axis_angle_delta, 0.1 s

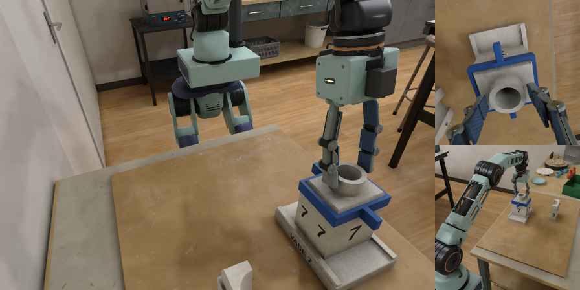R 745 18 1003, 21 3 -98, -12 99 0, 66. Base. Camera 1015 -287 1308, -78 23 -58, 31 95 -4

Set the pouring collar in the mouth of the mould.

position: -0.9 -0.1 3.8; rotation: -0.13 0.99 0.08 0.1; gripper: 10.6
